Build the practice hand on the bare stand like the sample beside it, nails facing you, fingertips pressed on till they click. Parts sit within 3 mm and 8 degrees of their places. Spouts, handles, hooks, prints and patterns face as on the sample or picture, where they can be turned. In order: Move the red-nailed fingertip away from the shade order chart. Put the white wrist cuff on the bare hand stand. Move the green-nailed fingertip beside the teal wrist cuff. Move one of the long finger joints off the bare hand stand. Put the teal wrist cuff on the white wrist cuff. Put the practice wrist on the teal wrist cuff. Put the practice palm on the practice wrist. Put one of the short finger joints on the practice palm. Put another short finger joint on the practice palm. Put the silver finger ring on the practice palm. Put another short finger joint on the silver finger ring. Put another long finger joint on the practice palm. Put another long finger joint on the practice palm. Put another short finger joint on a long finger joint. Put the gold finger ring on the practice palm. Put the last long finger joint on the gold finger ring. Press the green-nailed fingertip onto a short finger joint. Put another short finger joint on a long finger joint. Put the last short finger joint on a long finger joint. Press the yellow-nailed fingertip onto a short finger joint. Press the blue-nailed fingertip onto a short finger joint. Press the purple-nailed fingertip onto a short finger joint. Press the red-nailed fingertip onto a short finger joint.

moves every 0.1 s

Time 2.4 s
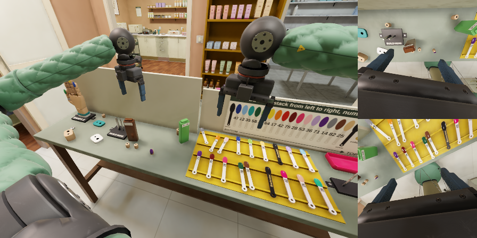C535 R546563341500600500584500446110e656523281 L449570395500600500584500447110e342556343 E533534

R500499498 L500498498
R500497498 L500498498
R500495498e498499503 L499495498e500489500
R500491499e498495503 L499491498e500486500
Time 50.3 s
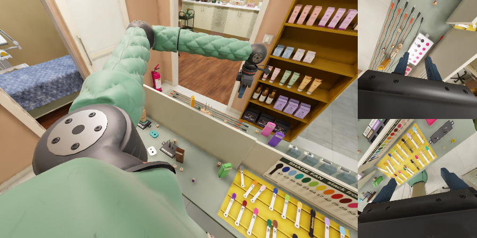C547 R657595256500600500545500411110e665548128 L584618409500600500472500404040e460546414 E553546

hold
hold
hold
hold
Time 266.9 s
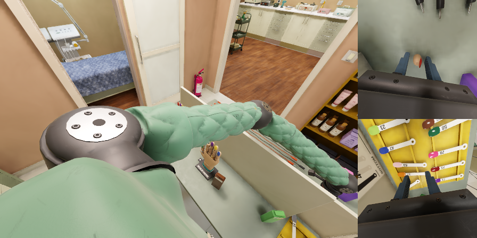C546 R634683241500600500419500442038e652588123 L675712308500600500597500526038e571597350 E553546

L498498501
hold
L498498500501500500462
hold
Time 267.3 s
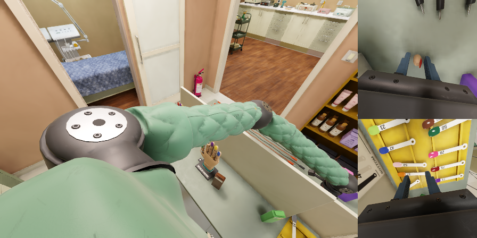C546 R634683241500600500419500442038e652588123 L675712308500600500597500526023e571596350 E553546

L499498500
hold
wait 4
L498497500
L498489500
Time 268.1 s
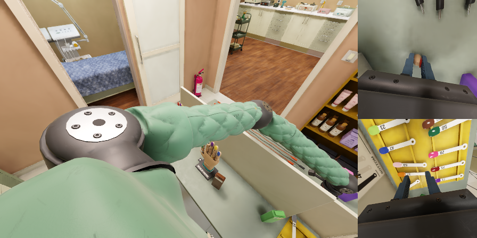C546 R634683242500600500419500442038e652588123 L675712308500600501597500526018e571596350 E553546

L499478500500501499500
L498465500499508499500e503483506
L496455500499514500500
L495446502500518500500
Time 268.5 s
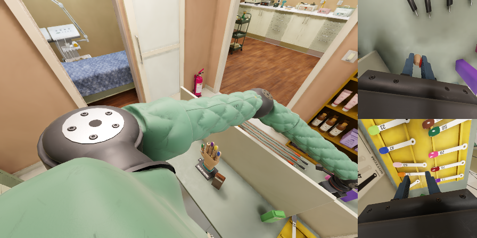C546 R634683241500600500419500442038e652588123 L674696308501600500599499512018e570587357 E553546

L492445502500520501500e500472512
L489444504500521501500e498469514
L486444505500521501500e494470516
L482445506500521500500e490471519
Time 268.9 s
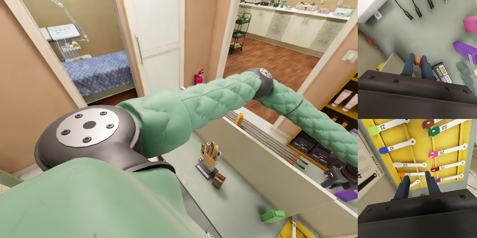C546 R634683241500600500419500442038e652588123 L670673309500600500598500481018e567572366 E553546

L478447507500521500500e490472518
L474450509500521501500e485474520
L471452510500520501500e482475521
L467454512500521501500e478475523
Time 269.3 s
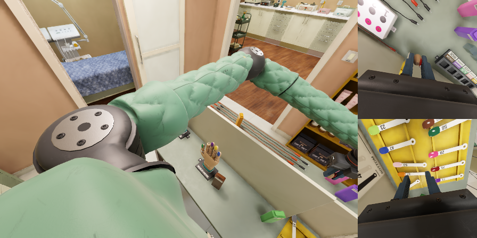C546 R634683241500600500419500442038e652588123 L659652313501600501588500452018e559558378 E553546

L463458513500521501500e477477523
L459460514500521501500e474479523
L457466514499520501500e471482523
L456468516499520500500
